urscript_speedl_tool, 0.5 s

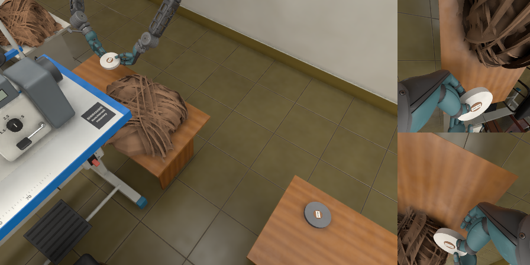R -542 1076 1213, 69 6 -72, 1 100 9, 28, tips 16 27 123, 21 69 125, 4 72 125, -12 71 122. L -449 1079 1171, -100 2 -6, -1 -100 -1, 11, tips 16 -34 124, 20 -60 126, 5 -59 125, -12 -57 122. Base. Camera 1611, 0 84 54, 100 0 0

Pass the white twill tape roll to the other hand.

speedl(in_tool([0.004, -0.001, 0.056, -0.03, 0.00, 0.06]), a=5) # right
rq_move(198) # right
set_thumb([-0.001, 0.002, 0.003]) # right
set_index([0.000, -0.005, 0.001]) # right
set_middle([0.000, -0.008, 0.002]) # right
set_ring([0.000, -0.012, 0.000]) # right
speedl(in_tool([0.000, 0.000, 0.000, 0.00, 0.00, 0.00]), a=5) # left
rq_move(255) # left
set_thumb([0.000, 0.000, 0.000]) # left
set_index([0.000, 0.000, 0.000]) # left
set_middle([0.000, 0.000, 0.000]) # left
set_ring([0.000, 0.000, 0.000]) # left
set_base([0.000, 0.000, 0.000])
